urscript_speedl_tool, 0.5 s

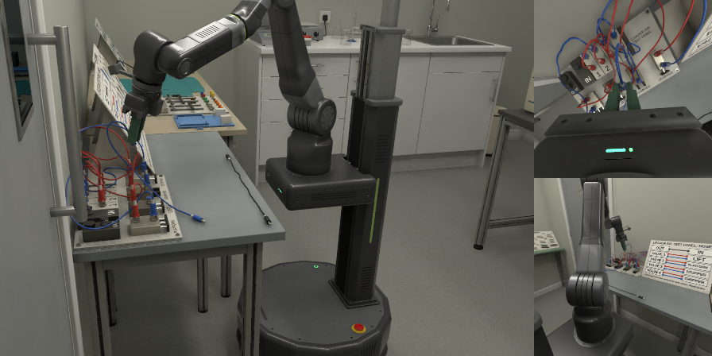R -311 401 1229, -28 96 7, 20 -1 98, 11. Base. Camera 590, 1 38 93, 100 -4 0

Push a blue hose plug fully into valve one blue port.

speedl(in_tool([0.092, -0.202, 0.039, -0.41, 0.51, 0.83]), a=5)
rq_move(254)
set_base([0.000, 0.000, 0.000])
